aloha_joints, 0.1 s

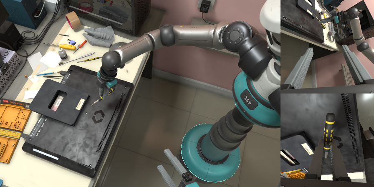R joints 41 51 -32 82 56 -83 -6, 499 -352 132, 29 3 -96, -31 95 -7, 14. L joints 32 35 -17 102 -76 77 11, 418 46 299, 7 -94 -33, -43 -33 84, 66. Torso joints 278. Camera 560 174 1102, -20 -42 -88, -90 43 -1
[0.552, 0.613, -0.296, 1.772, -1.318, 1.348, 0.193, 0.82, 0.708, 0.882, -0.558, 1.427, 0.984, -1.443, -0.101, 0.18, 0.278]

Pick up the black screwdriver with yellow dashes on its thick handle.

[0.544, 0.578, -0.305, 1.792, -1.368, 1.333, 0.226, 0.50, 0.655, 0.888, -0.485, 1.578, 1.020, -1.500, 0.192, 0.00, 0.277]
